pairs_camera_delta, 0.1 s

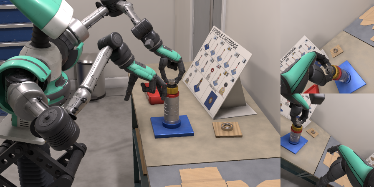R 15 10 1533, 3 91 41, 100 -6 7, 96, tips 15 -12 123, 24 105 124, 6 106 125, -10 40 66, -21 39 59. L 116 -52 1747, 3 92 40, -100 4 -4, 24, tips 15 -28 124, 24 -67 125, 5 -66 125, -10 -42 57, -22 -42 52. Camera 875, -2 -91 -41

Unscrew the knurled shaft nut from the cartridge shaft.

R: position x=+0 y=+0 z=+0 thumb thumb_x=+0 thumb_y=+0 thumb_z=+0 middle middle_x=-1 middle_y=+0 middle_z=+0 ring ring_x=+0 ring_y=+0 ring_z=+0 little little_x=+0 little_y=+0 little_z=+0 | L: position x=+1 y=-1 z=+0 rotation rx=-0.7 ry=-26.0 rz=-11.6 grip=-15 thumb thumb_x=+2 thumb_y=-18 thumb_z=-5 index index_x=-2 index_y=+9 index_z=-2 middle middle_x=+0 middle_y=+10 middle_z=-4 ring ring_x=+0 ring_y=+0 ring_z=+0 little little_x=+0 little_y=+0 little_z=-1
